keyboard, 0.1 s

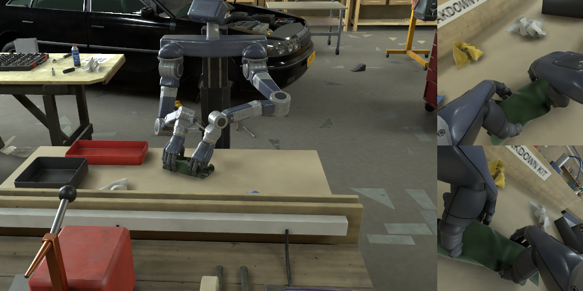R -195 906 1710, 0 100 0, -45 0 -89, 49, tips 15 14 124, 21 79 125, 4 77 125, -13 72 122, -28 74 109. L -105 892 1678, -16 92 35, 44 -25 86, 58, tips 15 -10 125, 24 -83 126, 4 -83 125, -10 -40 66, -21 -39 60. Base. Camera 1744, 0 43 90, 100 1 0

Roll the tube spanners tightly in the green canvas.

R> x2 L> r2 s2 i1 x1
